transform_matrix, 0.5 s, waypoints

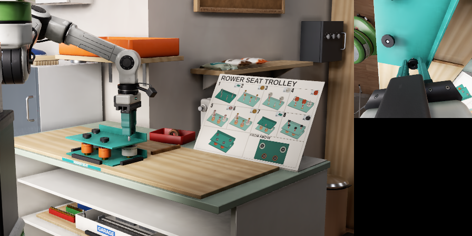R 625 -314 106, 0 1 -100, 91 -41 0, 27. Base. Camera -1092 -309 449, 98 -9 -17, -9 -100 0
matrix: 0.409 0.912 0.001 0.625 0.912 -0.409 0.006 -0.314 0.006 -0.002 -1.000 0.106; gripper: 0.027
base: 0.000 0.000 0.000

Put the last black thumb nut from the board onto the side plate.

matrix: 0.642 0.767 0.000 0.626 0.767 -0.642 0.000 -0.314 0.000 0.000 -1.000 0.092; gripper: 0.015
